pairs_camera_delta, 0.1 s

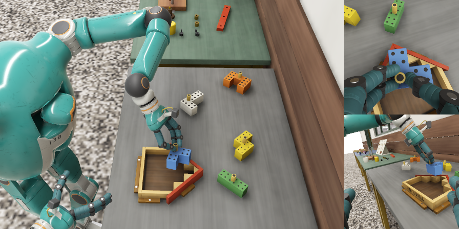R -242 204 1026, 51 -56 65, 86 41 -32, 126, tips 0 -75 146, 12 74 147, -12 74 147. L 7 97 1168, 47 78 41, -43 61 -66, 5, tips 0 12 145, 12 -10 147, -12 -11 146. Base. Camera 1033, 0 -70 -71

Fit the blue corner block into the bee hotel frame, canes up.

R: position x=+0 y=+0 z=+0 | L: position x=+6 y=+15 z=-3 rotation rx=-0.5 ry=-5.7 rz=-5.6 grip=-5 thumb thumb_x=+0 thumb_y=-12 thumb_z=-5 index index_x=+0 index_y=+9 index_z=-4 middle middle_x=+0 middle_y=+9 middle_z=-4 | base forward=+0 left=+0 turn_left=+0.0
